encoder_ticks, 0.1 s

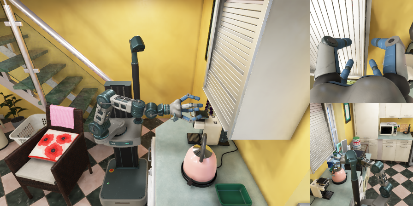R joints 28 -92 17 85 -26 -15 -140, 349 548 1339, 1 100 8, -71 6 -70, 79, tips 0 -49 157, 49 0 157, 0 49 157, -49 0 157. Torso joints 589. Camera 1165 311 1862, -86 0 -52, 0 100 0
2364,1002,2237,3018,1748,1875,455,79,0,-49,157,49,0,157,0,49,157,-49,0,157,589

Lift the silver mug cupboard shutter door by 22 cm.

2360,1004,2241,3014,1744,1871,450,80,0,-49,157,50,0,157,0,50,157,-50,0,157,589
